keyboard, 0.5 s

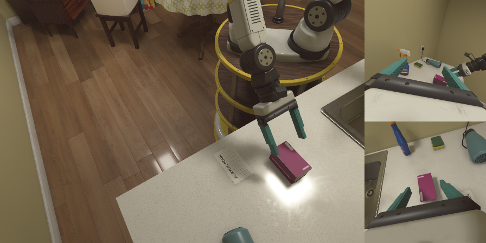R 240 671 366, 34 72 -61, -87 0 -49, 90. L 534 517 454, -55 7 -83, -83 4 56, 110. Camera 785, -9 82 57, 99 11 0

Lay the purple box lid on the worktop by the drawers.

R> d15 f44 s24 L> a1
